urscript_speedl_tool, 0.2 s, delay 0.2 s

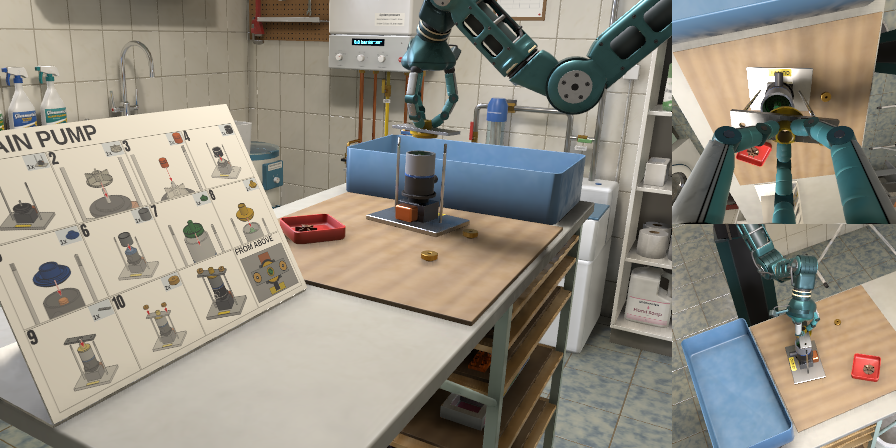R 173 157 1221, 0 100 -1, 33 -1 -94, 18, tips 0 -15 152, 16 9 152, -15 9 152. Base. Camera 371, 1 29 96, 100 -2 0

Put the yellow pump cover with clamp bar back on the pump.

speedl(in_tool([0.000, -0.004, 0.004, 0.01, -0.01, 0.02]), a=5)
rq_move(250)
set_thumb([0.000, 0.000, 0.000])
set_index([0.000, 0.000, 0.000])
set_middle([0.000, 0.000, 0.000])
set_base([0.000, 0.000, 0.00])
